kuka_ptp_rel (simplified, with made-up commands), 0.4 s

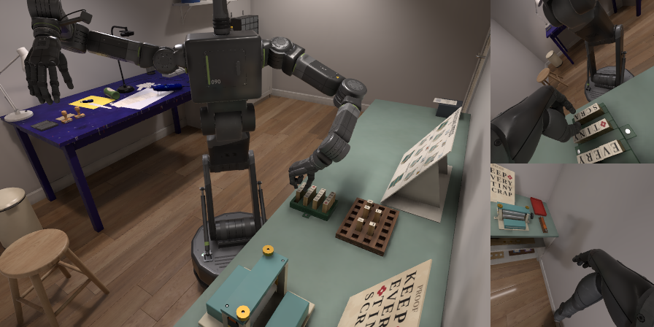R joints 10 107 15 101 103 -74 15, 395 -464 479, 0 0 -100, 100 0 0, 96, tips 15 -12 123, 21 106 124, 4 106 125, -13 107 122, -28 104 102. L joints 59 45 -76 80 107 -84 -99, 399 219 79, -2 2 -100, 62 79 0, 9, tips 15 -30 124, 16 -64 126, 7 -43 68, -10 -42 60, -22 -40 54. Torso joints 382. Base. Camera 1251 -74 722, -85 10 -52, 13 99 -3

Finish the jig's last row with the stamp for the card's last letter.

R: PTP_REL {A1 0.09, A2 -0.20, A3 -0.16, A4 0.12, A5 -0.19, A6 0.03, A7 0.04}
L: PTP_REL {A1 -3.40, A2 11.47, A3 2.69, A4 5.76, A5 1.38, A6 20.61, A7 24.74}
L: GRIP(9.6)
L: SET_thumb({thumb_x -0.2, thumb_y 1.2, thumb_z 0.0})
L: SET_middle({middle_x 0.1, middle_y -0.3, middle_z 2.5})
L: SET_ring({ring_x 0.1, ring_y 2.1, ring_z 3.4})
L: SET_little({little_x 0.0, little_y 0.0, little_z 2.4})
SET_torso({t1 1.2})
